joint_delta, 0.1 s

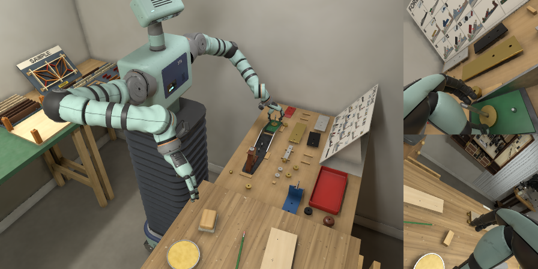R joints 30 114 -27 118 -121 73 -137, 397 -465 420, 0 0 -100, 87 -50 0, 81, tips 13 -10 103, 18 89 104, 3 90 105. L joints 13 67 -48 98 34 -58 100, 397 437 52, 0 0 -100, -88 -48 1, 41, tips 12 -13 104, 21 -66 106, 6 -67 106. Torso joints 430. Base. Camera 742 -937 1081, -40 66 -63, 87 48 -5

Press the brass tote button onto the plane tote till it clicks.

L499544520556544473506501t500500500i500499500m500500500 B500500500
